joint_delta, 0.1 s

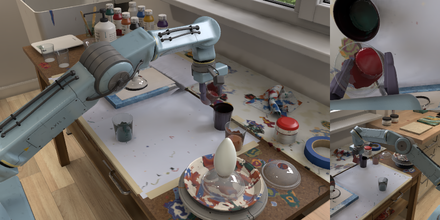R joints 3 57 22 42 -56 101 -109, 744 28 94, 1 -10 -99, -100 0 -1, 53. Torso joints 344. Base. Camera 166 -647 604, 45 71 -54, 84 -55 -2

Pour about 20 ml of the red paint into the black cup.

R537500539502551489485496 B500500500
